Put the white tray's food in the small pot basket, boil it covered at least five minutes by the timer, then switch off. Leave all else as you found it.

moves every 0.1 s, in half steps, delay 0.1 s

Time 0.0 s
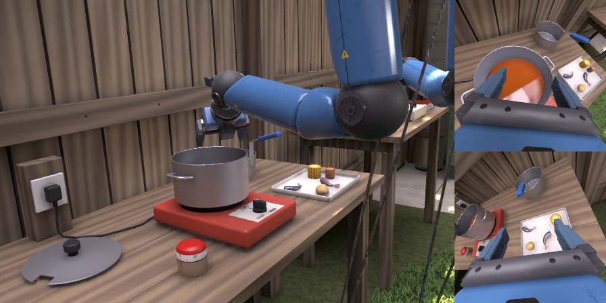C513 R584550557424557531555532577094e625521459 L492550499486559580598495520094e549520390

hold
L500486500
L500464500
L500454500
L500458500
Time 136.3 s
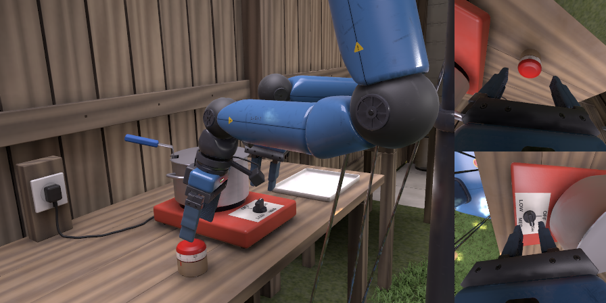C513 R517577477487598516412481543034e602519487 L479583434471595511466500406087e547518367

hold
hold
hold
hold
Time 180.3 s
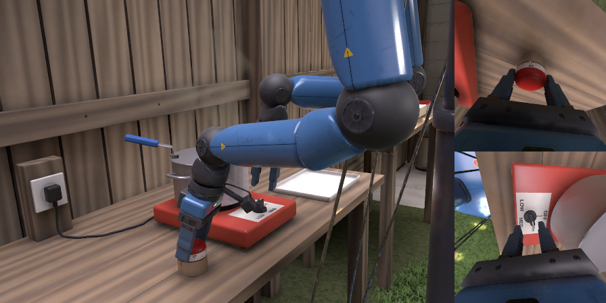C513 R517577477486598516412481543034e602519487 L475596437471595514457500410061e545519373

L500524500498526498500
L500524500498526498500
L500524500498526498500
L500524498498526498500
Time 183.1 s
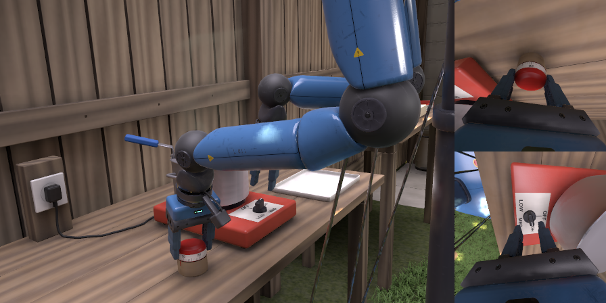C513 R517577477487598516412481543034e602519487 L475596437486595528411500455061e547519376

hold
L498500500
hold
hold
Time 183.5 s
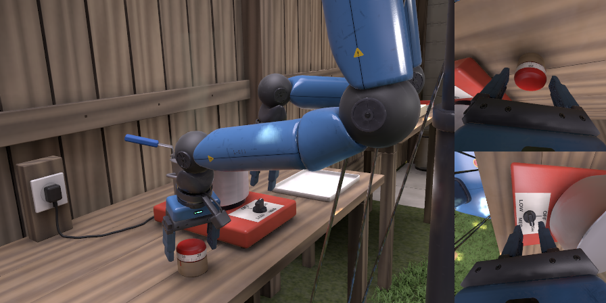C513 R516577477487598516412481543034e602519487 L475596437486595528411500455083e547519377

L502492498
L505478493
L506464489
L506456487
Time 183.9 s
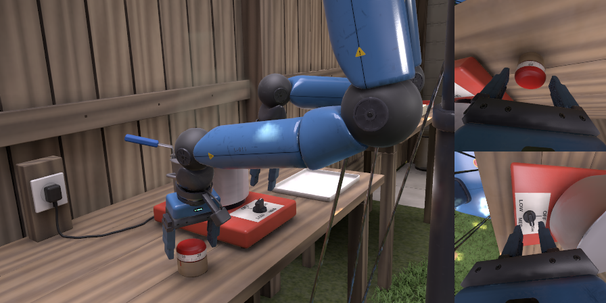C513 R516577478487598516412481543034e602519487 L475594436486595528411500455083e548519376

L508460489
L505468491
L503480494
L500492498
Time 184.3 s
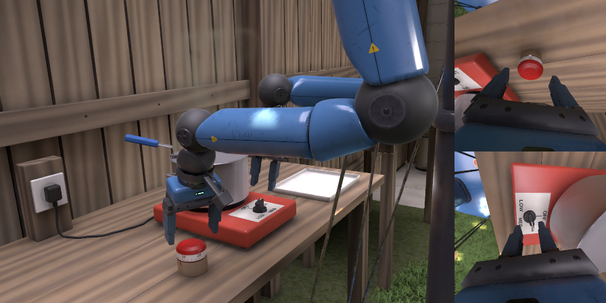C513 R517577477487598516412481543034e602519487 L476585433486595528411500455083e551518374

hold
hold
hold
hold
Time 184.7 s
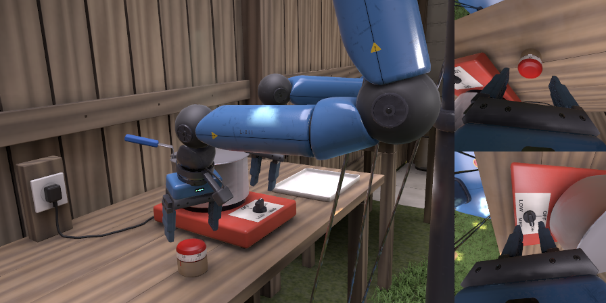C513 R516577477487598516412481543034e602519487 L476584433486595528411500455083e551518374

hold
hold
hold
hold
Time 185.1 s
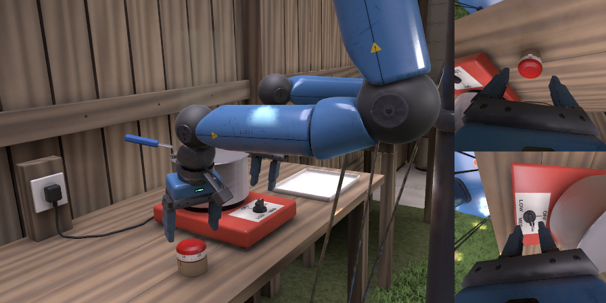C513 R517577477487598516412481543034e602519487 L476584433486595528411500455083e551518374

hold
hold
hold
hold
